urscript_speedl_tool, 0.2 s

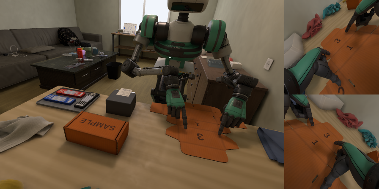R 198 399 550, 11 99 0, 10 -1 -99, 96, tips 14 -32 113, 25 128 113, 6 44 74, -10 40 67, -22 39 60. L 390 395 507, -10 99 5, 51 1 86, 69, tips 15 9 124, 16 -107 123, 6 -44 74, -10 -40 66, -21 -39 60. Base. Camera 412, 4 46 88, 100 -8 0

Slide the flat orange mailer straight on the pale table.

speedl(in_tool([0.033, 0.031, -0.079, -0.10, 0.09, -0.21]), a=5) # right
rq_move(2) # right
set_thumb([0.011, 0.053, 0.032]) # right
set_index([-0.027, -0.056, 0.030]) # right
set_middle([0.000, 0.000, 0.000]) # right
set_ring([0.000, 0.000, 0.000]) # right
set_little([0.000, 0.000, 0.000]) # right
speedl(in_tool([0.064, 0.096, -0.104, 0.43, 0.04, 0.07]), a=5) # left
rq_move(108) # left
set_thumb([-0.003, 0.017, -0.003]) # left
set_index([-0.008, -0.004, -0.005]) # left
set_middle([0.000, 0.000, 0.000]) # left
set_ring([0.000, 0.000, 0.000]) # left
set_little([0.000, 0.000, 0.000]) # left
set_base([0.000, 0.000, 0.00])
